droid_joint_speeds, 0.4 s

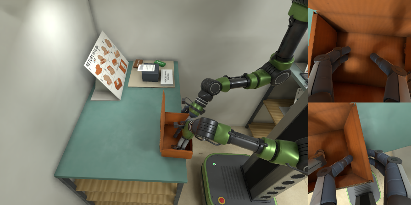R joints -17 -13 107 28 -56 99, 477 -95 895, 46 -12 -88, -19 -98 3, 31, tips 0 -24 144, 12 23 146, -12 25 146. L joints -20 -4 96 31 -60 88, 520 39 882, 48 5 -87, -4 -100 -8, 49, tips 0 34 144, 12 -29 146, -12 -35 145. Torso joints 739. Base. Camera 590 497 1646, 5 -69 -73, -100 -5 -2

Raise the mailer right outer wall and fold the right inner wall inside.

[0.10, -0.01, -0.02, 0.15, -0.04, -0.24, 0.81, 0.000, 0.007, 0.001, 0.000, -0.006, 0.000, 0.000, -0.003, 0.000, 0.00, 0.00, 0.00, 0.00, 0.00, 0.00, 0.73, 0.000, 0.000, 0.000, 0.000, 0.000, 0.000, 0.000, 0.000, 0.000, 0.000, 0.000, 0.000, 0.000]
